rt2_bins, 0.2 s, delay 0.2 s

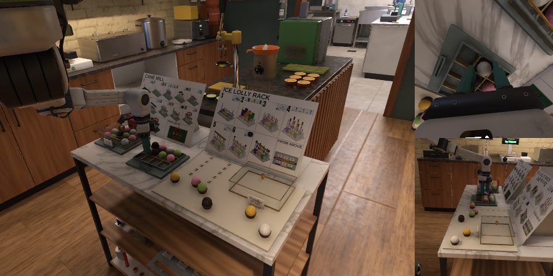R 707 415 868, 0 0 -100, 49 87 0, 40. Base. Camera 279 -555 1450, 55 69 -47, 77 -64 -4

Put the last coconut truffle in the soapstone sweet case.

0 130 91 133 128 128 128 130 128 128 128
